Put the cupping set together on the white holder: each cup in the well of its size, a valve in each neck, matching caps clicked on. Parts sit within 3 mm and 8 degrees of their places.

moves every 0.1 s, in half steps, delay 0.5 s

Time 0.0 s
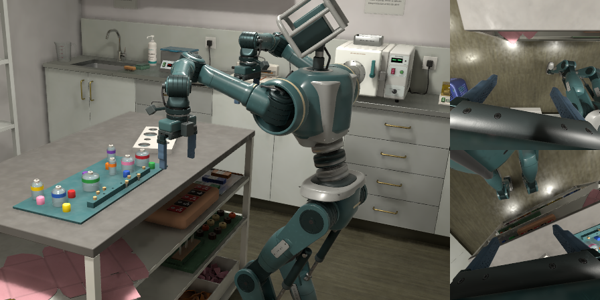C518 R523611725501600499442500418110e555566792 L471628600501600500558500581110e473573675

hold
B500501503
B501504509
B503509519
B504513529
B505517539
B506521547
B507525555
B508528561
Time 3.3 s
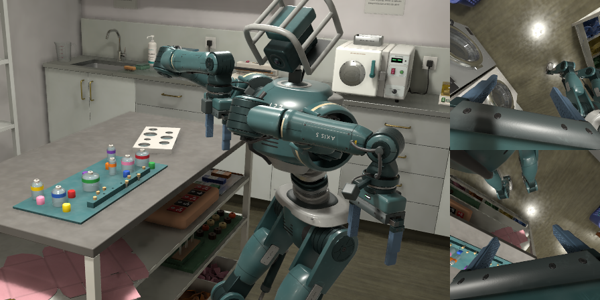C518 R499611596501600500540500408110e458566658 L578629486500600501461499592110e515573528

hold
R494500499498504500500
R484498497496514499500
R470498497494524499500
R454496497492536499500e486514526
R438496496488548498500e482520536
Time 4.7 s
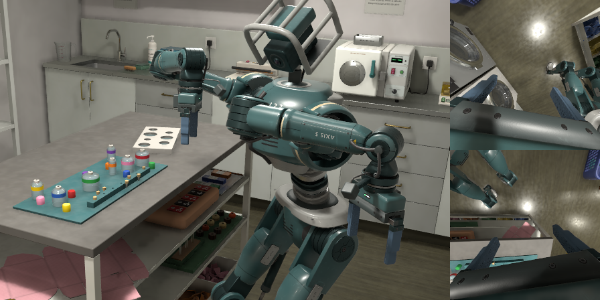C518 R477610596499599486481486403110e453571671 L578628486500600501461500592110e515573528

R356532610481616493500e514540598
R361536631481618493500e521538593
R373540647481618495500e528540590
R388544662482616497500
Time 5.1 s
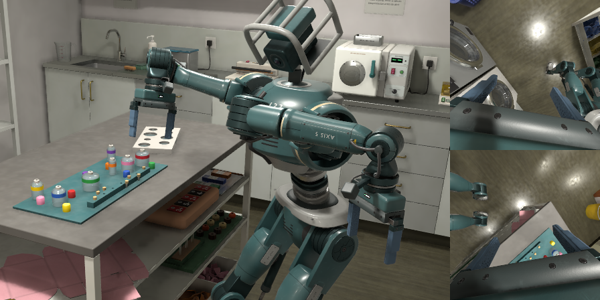C518 R448612605490597476420478444110e450579688 L578628486500600501461500592110e515573528

R405544673484614501500
R422544680485610504500
R440542681487604506500
R456538679489596506500
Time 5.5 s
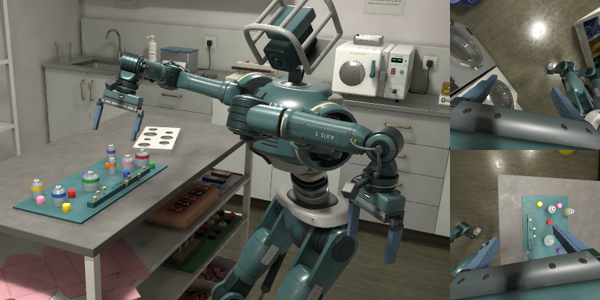C518 R418619630475594478406482528110e453587708 L578628486500600501461500592110e515573528

R472532670490588509500
R486526658494580511500
R499520644496570512500
R506516625496558512500
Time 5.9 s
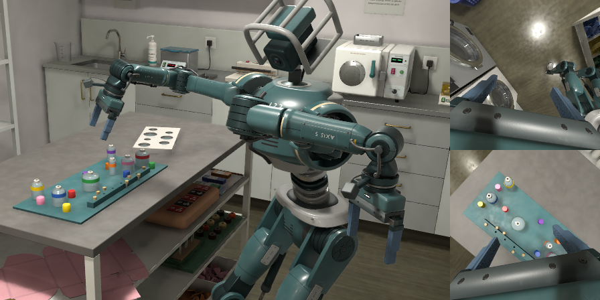C518 R398629667462592493458489590110e462594727 L578628486500600501461500592110e515573528

R507512605498548510500
R509508583501538508500
R509506558501526506500
R505502533499516504500
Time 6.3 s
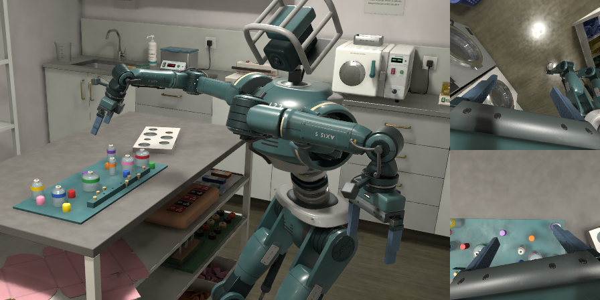C518 R393635703458590513521495598110e473598739 L578628486500600501461500592110e515573528

R502500512
hold
hold
R500508498500500500460
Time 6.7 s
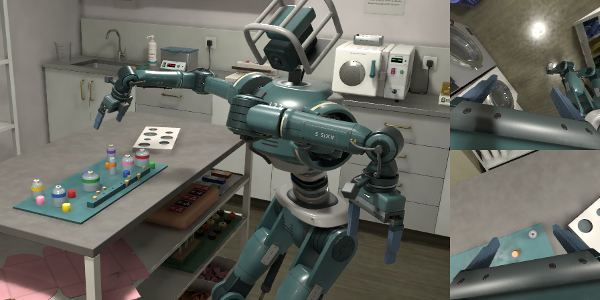C518 R394638724458587526552499586110e481598746 L578628486500600501461500592110e515573528

R500520498500500500460
R500532498502500500460
R500540500502500500460
R500538500500498500462
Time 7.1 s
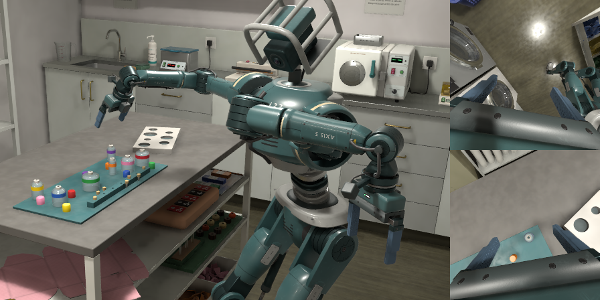C518 R395638726459587528556500583110e483598747 L578628486500600501461500592110e515573528

R500530500
R500520500
R500514500
R498508500
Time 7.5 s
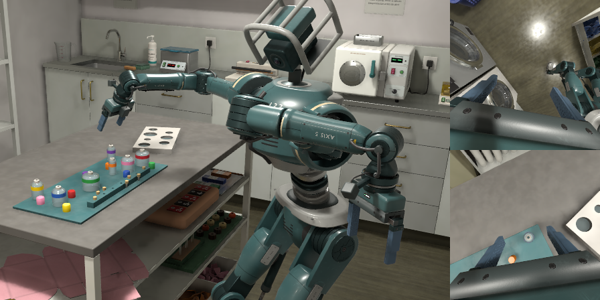C518 R395643726458586528556500583082e483599747 L578628486500600501461500592110e515573528

R500506500
hold
R500500500
hold
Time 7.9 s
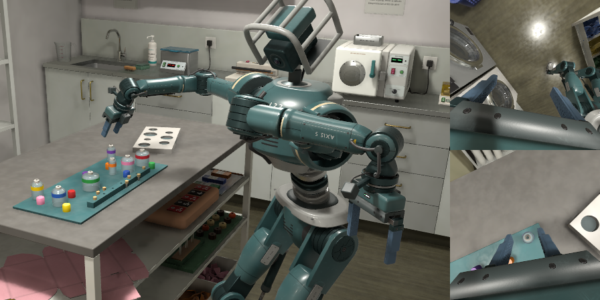C518 R395649726458587528555500583049e484600747 L578628486500600501461500592110e515573528

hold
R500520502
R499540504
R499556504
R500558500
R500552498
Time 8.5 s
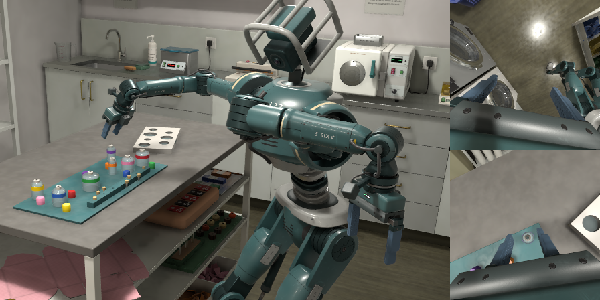C518 R395650726458587528555500583049e483600747 L578628486500600501461500592110e515573528

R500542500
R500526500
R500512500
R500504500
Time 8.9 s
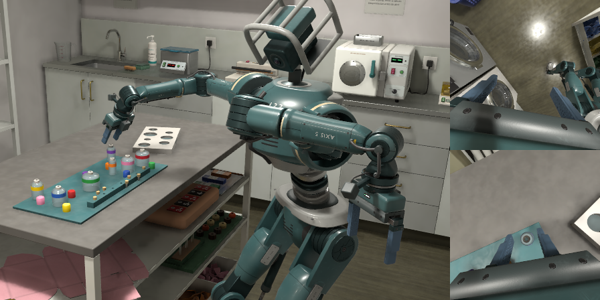C518 R395657727458587528555500583049e483601747 L578628486500600501461500592110e515573528

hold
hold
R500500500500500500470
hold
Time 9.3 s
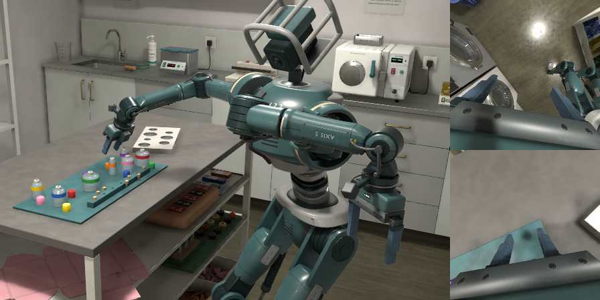C518 R395666727458587528555500583049e482602746 L578628486500600501461500592110e515573528

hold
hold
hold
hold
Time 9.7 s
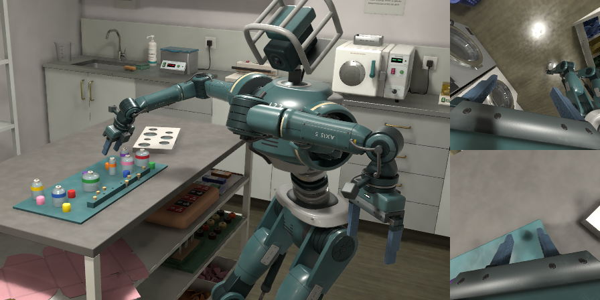C518 R395666727458587528555500583049e482602746 L578628486500600501461500592110e515573528

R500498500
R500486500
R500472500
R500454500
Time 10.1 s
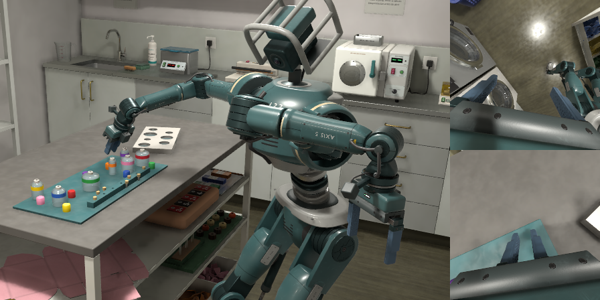C518 R395666727458587528555500583019e482602746 L578628486500600501461500592110e515573528

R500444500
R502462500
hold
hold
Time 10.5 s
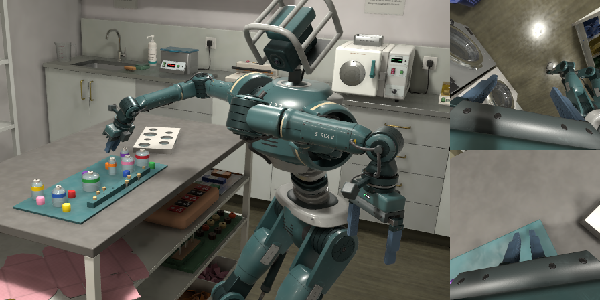C518 R395664727458587528555500583019e482602746 L578628486500600501461500592110e515573528

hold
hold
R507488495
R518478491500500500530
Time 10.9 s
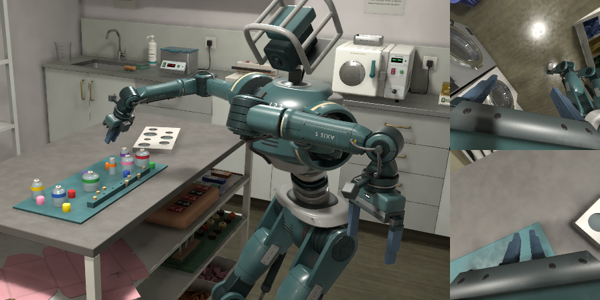C518 R395656727458587528555500583019e483601747 L578628486500600501461500592110e515573528

R535480481
R549488474500498500500
R549496474500496500500
R542500479
R529502484
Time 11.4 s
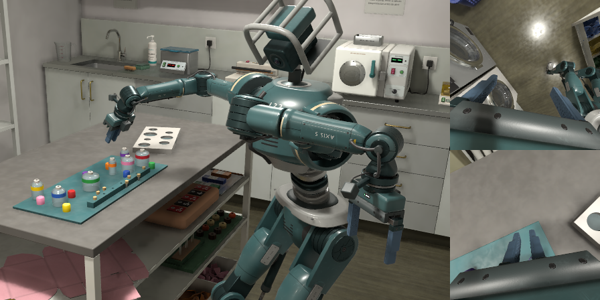C518 R396654726458587528555500583019e484601747 L578628486500600501461500592110e515573528

R518504491
R507508497
R502510500
R500508500
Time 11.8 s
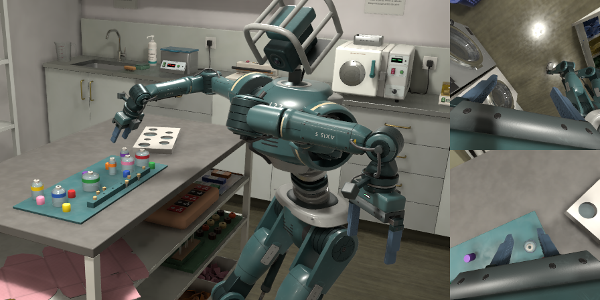C518 R406652721458586527554500584049e489599750 L578628486500600501461500592110e515573528

hold
hold
hold
R500516500
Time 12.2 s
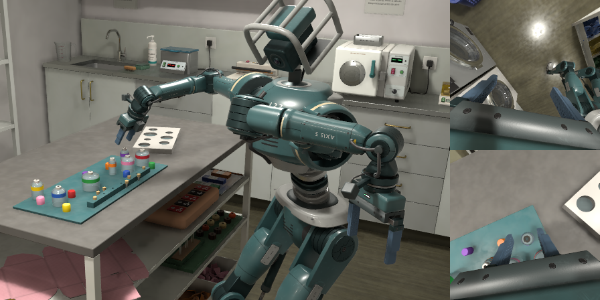C518 R409653719458587527554500584049e491599751 L578628486500600501461500592110e515573528

R500530498
R500540498
R500542500
R500538500
R500528500
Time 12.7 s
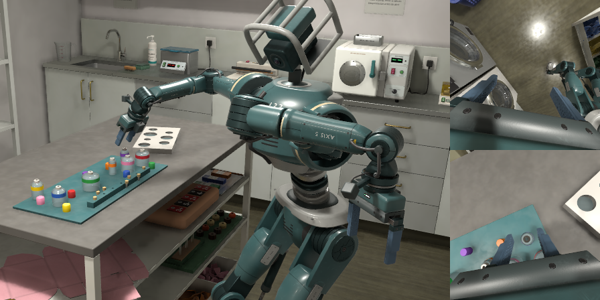C518 R409654719458587527554500584049e491599751 L578628486500600501461500592110e515573528

R500518500
R500510502
R500504500
R500502500500498500500
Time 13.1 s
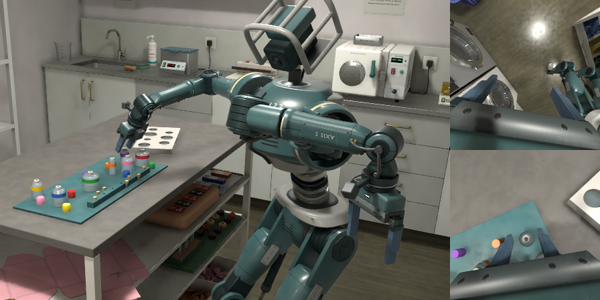C518 R409662719458587527554500584049e490600750 L578628486500600501461500592110e515573528

R500500498500498500470
hold
hold
hold
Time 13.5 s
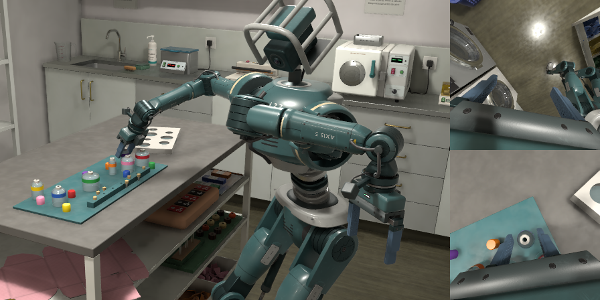C518 R409666719458587527554500584049e489600750 L578628486500600501461500592110e515573528

hold
hold
R500498500
R500486500
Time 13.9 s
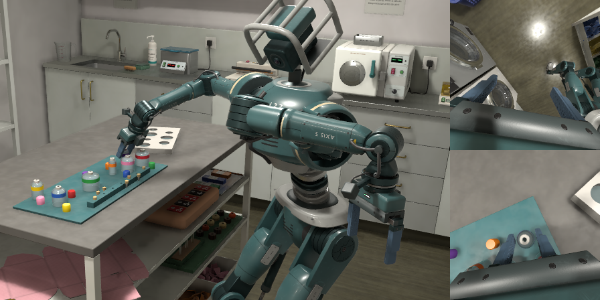C518 R409666719458587527553500585037e489600750 L578628486500600501461500592110e515573528

R500472500
R500454502
R500446502
R502462500
hold
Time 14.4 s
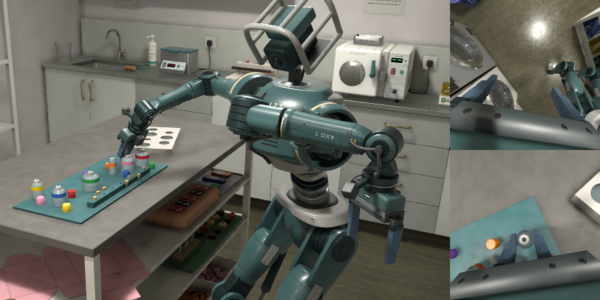C518 R409666719458587527553500585031e489600750 L578628486500600501461500592110e515573528

R500500500
hold
hold
hold
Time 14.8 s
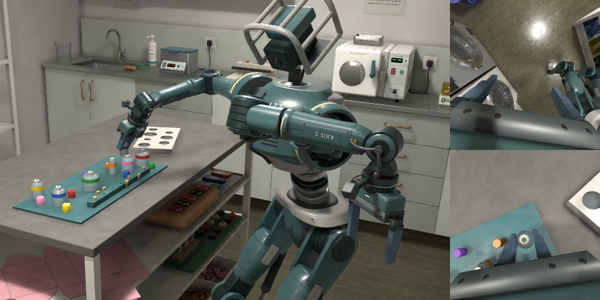C518 R409658719458587526553500585031e490599751 L578628486500600501461500592110e515573528

R503488507500502500500
R507476517500504500500
R517470543500510500500
R527472569500514500500
R536478587500516500500
R541486596500518500500
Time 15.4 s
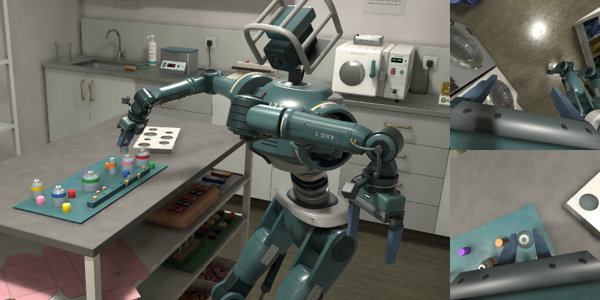C518 R409656719458587527553500585031e491599751 L578628486500600501461500592110e515573528

R540492600500520500500
R542496602500522500500
R542500602500522500500
R542500602500520500500e553494509
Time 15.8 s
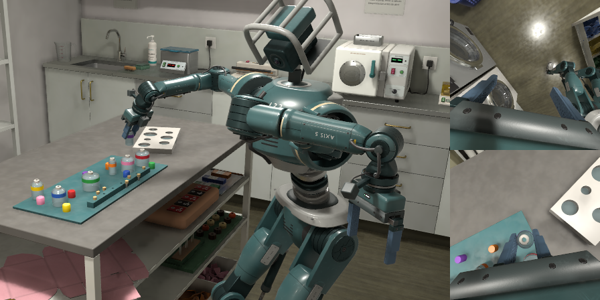C518 R413650730460587530560500580031e497597754 L578628486500600501461500592110e515573528

R542500602502520500500e546496505
R542500600502520500500
R544502600500520498500
R542502600500520500500
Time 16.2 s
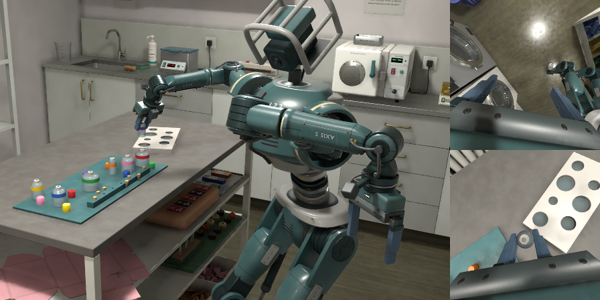C518 R422648751465587535571500570031e510592757 L578628486500600501461500592110e515573528

R541506598500520500500
R539508594500520500500
R537512583500518500500e512504500
R531516572502514500500e504506501
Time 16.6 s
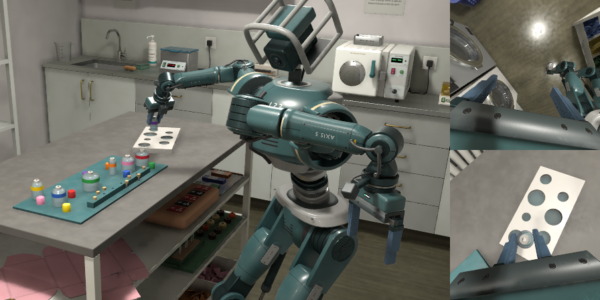C518 R431648773470586541581500559031e520590758 L578628486500600501461500592110e515573528

R523522556502510500500e502506500
R518524541500508500500e494504501
R512528526500506500500e494508501
R508528515
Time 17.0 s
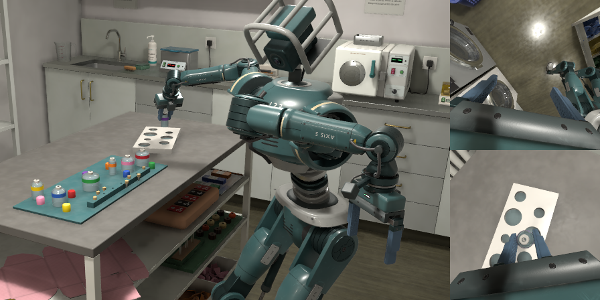C518 R439650794477587544589500546031e525589758 L578628486500600501461500592110e515573528

R503522507500502500500
R500516502
hold
R500504500
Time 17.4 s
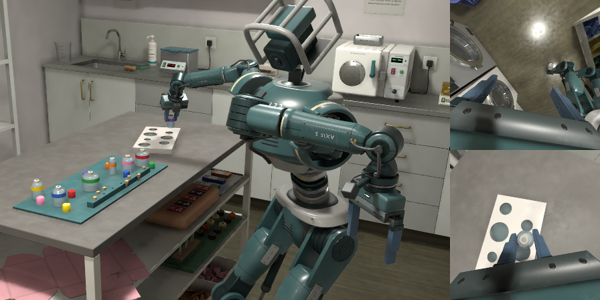C518 R444655805480587546592500540031e525590759 L578628486500600501461500592110e515573528

hold
hold
hold
R491504519
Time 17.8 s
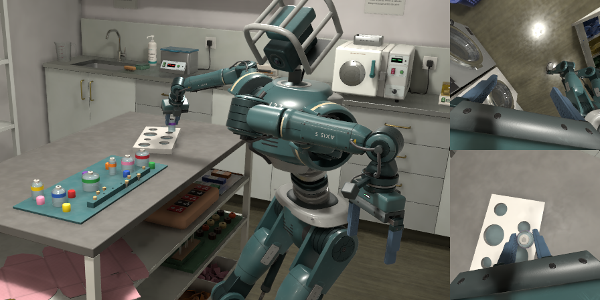C518 R445659807481587546592500538031e524591759 L578628486500600501461500592110e515573528

R482506534
R481510531
R489510520
R494510511
R499512504
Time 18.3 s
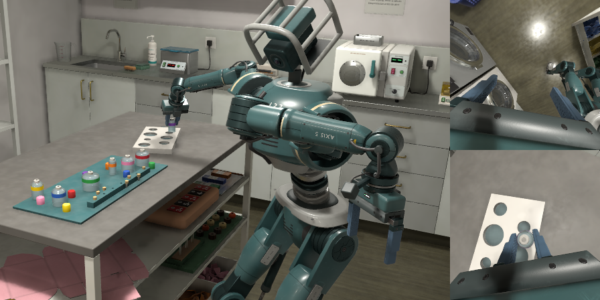C518 R445660807481587546592500538031e524591759 L578628486500600501461500592110e515573528

R500514500
R500514500
R500510500
R500506500
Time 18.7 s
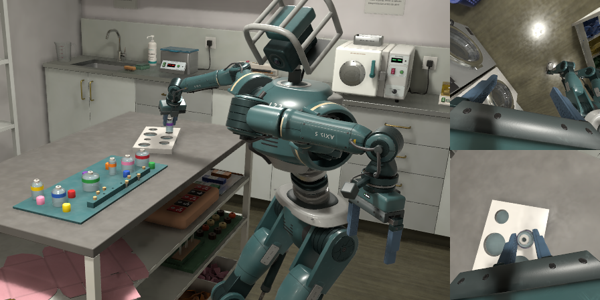C518 R441661813481587546592500538031e518593759 L578628486500600501461500592110e515573528

hold
hold
hold
R500500500500500500515
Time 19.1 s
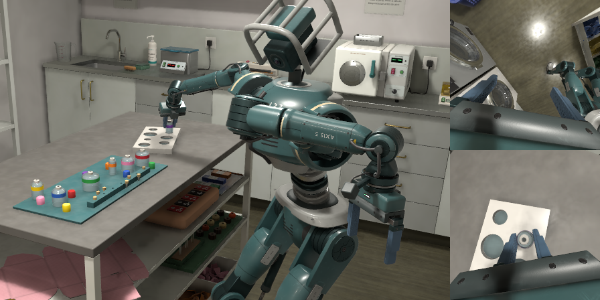C518 R441664813481587546592500538031e517593758 L578628486500600501461500592110e515573528

hold
hold
hold
hold
hold
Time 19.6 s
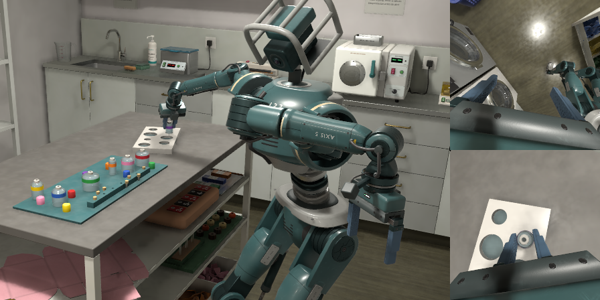C518 R441665813481587546592500538031e516593758 L578628486500600501461500592110e515573528

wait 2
R500484500
R500466498
R500446490500498500500
R496436475500494500522e524492502
R491442446498488500500e530490501
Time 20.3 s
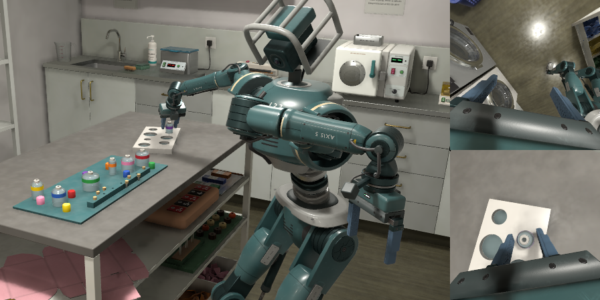C518 R441665813481587546592500538046e516593758 L578628486500600501461500592110e515573528

R485456417498484498500e526490500
R482470402498480498500e522490500
R480482397498480500500e514496500
R481492395498480500500
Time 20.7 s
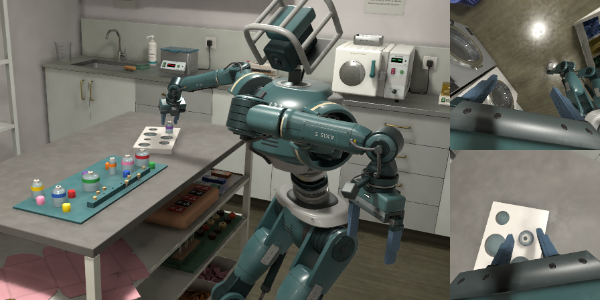C518 R441658812481587546592500539046e519592758 L578628486500600500461500592110e515573528

R481498394498478498500
R481500394498478498500
R481500394496478497500
R481502394496478497500
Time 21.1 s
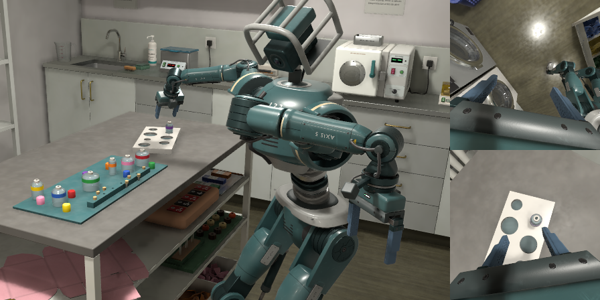C518 R439648797476587543587499549068e524590759 L578628486500600500461500592110e515573528

R481502392496478497500e476510500
R481502394498478500500e470514499
R481502394498478500500
R483504396498480498500
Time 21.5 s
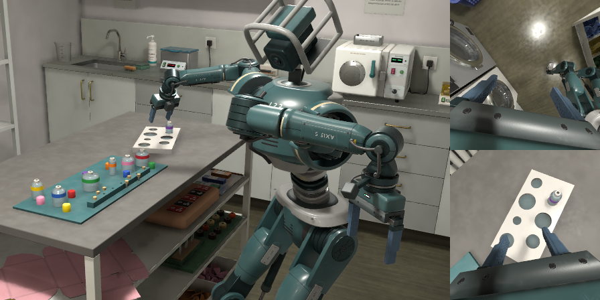C518 R435647774471588538578499562068e525589758 L578628486500600500461500592110e515573528

R482506398496480497500
R485508408496482499500
R487510421498484500500
R490512438498488500500
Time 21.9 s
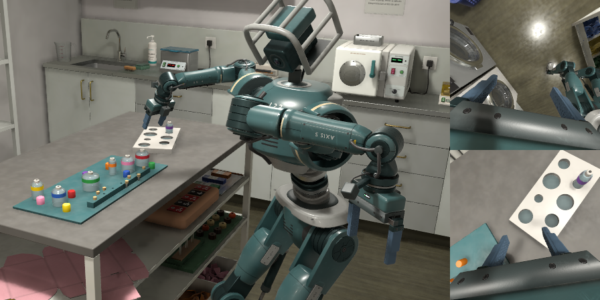C518 R431647751466589531567499574068e520590758 L578628486500600501461500592110e515573528

R492516452498490500500
R493520468500494500500
R495520479500496498500
R497516491
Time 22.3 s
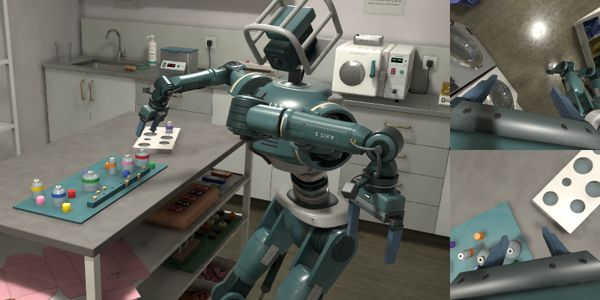C518 R428648729463590525555500583068e510592757 L578628486500600501461500592110e515573528

R500512498
R502508500
R500506500
hold
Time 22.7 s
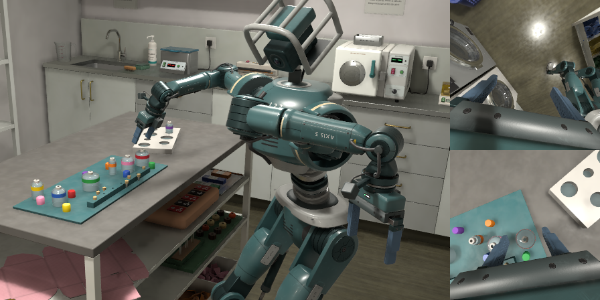C518 R426652719462590522549500587068e503594756 L578628486500600501461500592110e515573528

hold
hold
R502522500
R502544502
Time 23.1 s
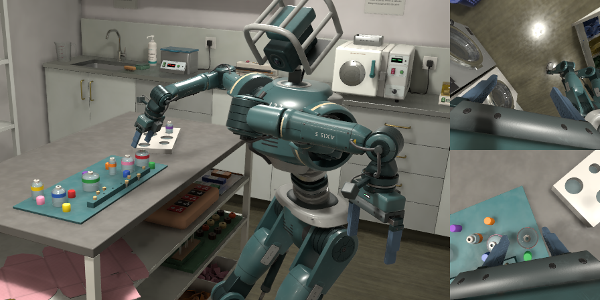C518 R426654717462590521549500587068e502595755 L578628486500600501461500592110e515573528

R502552502
R502546500
R500530498500498502500
R500514500
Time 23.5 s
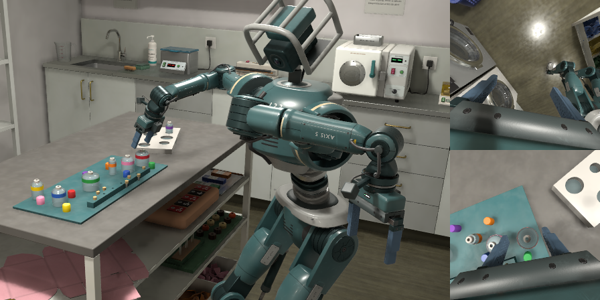C518 R426655717462590521549500587068e502595755 L578628486500600501461500592110e515573528

hold
R500500500
R498500500500500500471
hold
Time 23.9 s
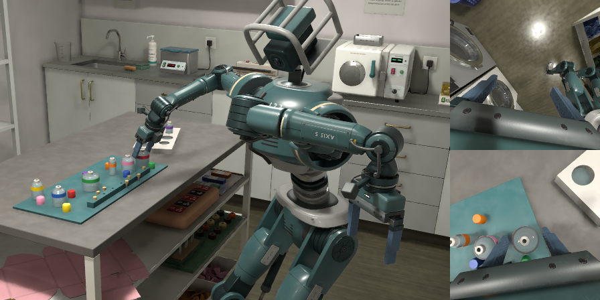C518 R426665718462590521549500587068e500595755 L578628486500600501461500592110e515573528

R500500500
hold
hold
hold
R500498500
